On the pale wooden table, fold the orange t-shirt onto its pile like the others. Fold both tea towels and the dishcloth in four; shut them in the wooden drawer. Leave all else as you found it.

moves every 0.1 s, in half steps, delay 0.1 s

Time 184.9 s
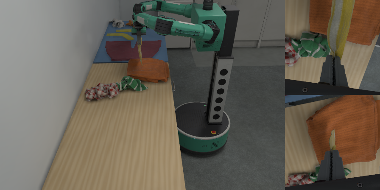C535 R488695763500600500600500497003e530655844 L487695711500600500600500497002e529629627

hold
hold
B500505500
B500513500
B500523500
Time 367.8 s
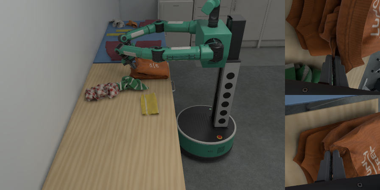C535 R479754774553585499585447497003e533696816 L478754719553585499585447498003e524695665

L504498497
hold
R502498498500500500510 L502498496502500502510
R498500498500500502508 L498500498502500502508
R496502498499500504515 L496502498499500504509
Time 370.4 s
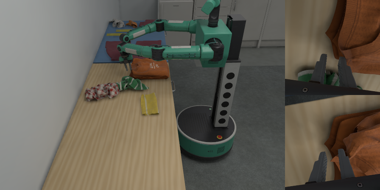C535 R463759770516599499599484498022e534694818 L462759724516599500599484497022e523691663

R456498496502502518500 L457498503502500518500
R462492497500502516506 L464492501500502516505
R480476499501506510500 L480476497501506510500
R496458501501508504503 L497458496501508504504
R506450501500506500500e498476498 L505450495500508502500
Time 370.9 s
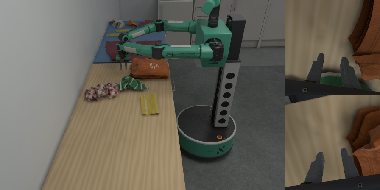C535 R452758769501600500600499495032e533693816 L451758725500600500600500495031e524690667

R508450499500506500504e496472498 L507452493500506500503
R506452501500506500500 L509452495500504500500
R506454501500504500500 L508454497500504500500
R506464501500502500500 L508462497500504500500
R506474501500502500500 L506474497
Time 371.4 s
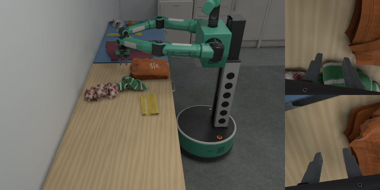C535 R453745770500600500599500490039e534686817 L452745724500600500599500489038e524683663

R504486501 L504488497
L502494496
hold
hold
hold
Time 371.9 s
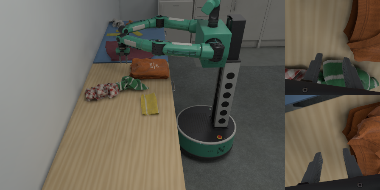C535 R454742770500600500599500489039e534685818 L453742724500600500599500489038e524681663

hold
R514490498500508500503 L511494489500504500500
R528480500500516500508 L521490480500510500500
R542470499500524500500 L530484470500514500500
R553464499500528500504 L539482463500518500500
R555464499500530500500 L542482459500520500500
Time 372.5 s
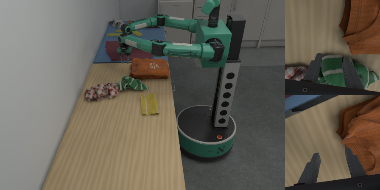C535 R460738770500600500597500475052e536683823 L457740720500600500598500481038e523679655

R555464499500532500505e516484530 L539482461500518500500
R554464501500532498500e520480531 L537482460500518500500
R554464501500530498505e519478527 L537482462500520500500
R555466499500530498500e517486524 L539482461500520498500
R555464499500532500504 L539480461500518498500
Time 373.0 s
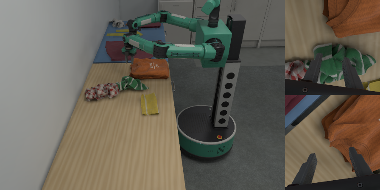C535 R474729770500600500586500448061e543678833 L467735709499600500593501463038e525675638

R554464501500532500500 L539482461500518500500
R554464501500532498505 L539482461500518500500
R554464501500532498500 L539482461500520500500
R555466499500530500504 L537482462500520498500
R555464499500532500500 L537482460500518498500
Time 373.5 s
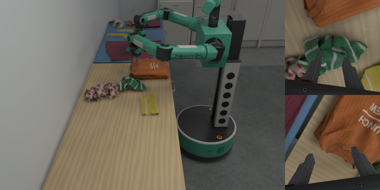C535 R489720770500600500567500425075e548674840 L477731699499600500585501447038e529672623

R555464499500532498505e518480516 L539480461500518500500
R556466501500532498500e520478517 L539482461500518500500
R554464501500530500504 L539482463498518500500
R554464501500530500500 L539482461498520500500
R554466501500532498505 L537482462500520500500e523490461
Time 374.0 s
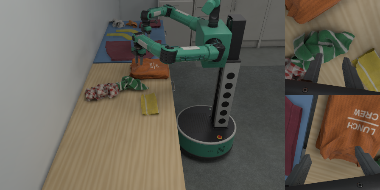C535 R503710771499600500542500409083e555669846 L487726689500600500575500433038e535670610

R554466501500532498500 L537482460500518500500
R553466499500530500500 L537482462500518500500
R542472499500524500500 L530486470500514498500
R530480500500516498500 L521490480500510498500
R516492502500508498500 L511494491
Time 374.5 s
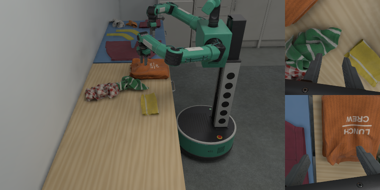C535 R515702771499600500517500401088e560665850 L495722679500600501563501423038e542668599

R506496501500504500503
R502498500500500500500
hold
hold
hold
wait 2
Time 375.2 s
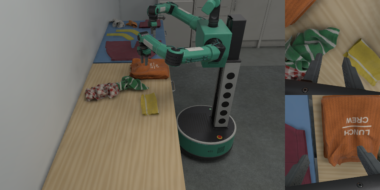C535 R516702771500600500515500401091e561664851 L496722679500600500562500422038e543668598

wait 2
B500502500
B500509500
B501519500
L501500494 B502529500
B502538500
B502546499
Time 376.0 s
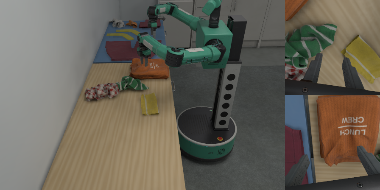C535 R516702764500600500515500401091e560664843 L496722672500600500562500422038e542668591

B502553499
B503558499
B503563500
B503567500
B503568500
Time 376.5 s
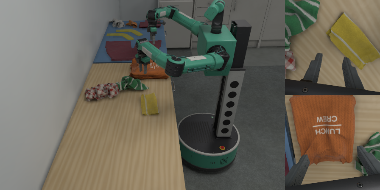C535 R514702735500600500514500401091e558664814 L493722643500600500562500422038e540668562

B504568499
B504568499
B503565499
B503560500
B503555500
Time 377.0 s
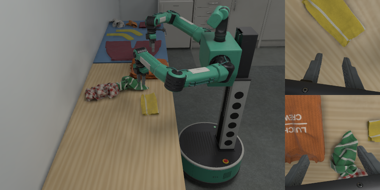C535 R511702698500600500514500401091e556664778 L490722606500600501562500421038e536668526

B502548500
B502541499
B502531500
B501523500
B500512500
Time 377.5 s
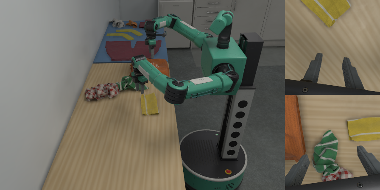C535 R509702674500600500514500401091e554664754 L488722582500600501562500421038e534668501

hold
hold
hold
hold
hold
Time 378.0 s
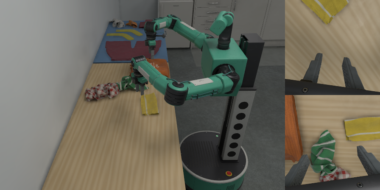C535 R509702672500600500514500401091e554664751 L488722580500600500562500421038e534668498

hold
hold
hold
R501514492500500500495 L507500495500502500500
R498534482500502500489 L511500489500506500500
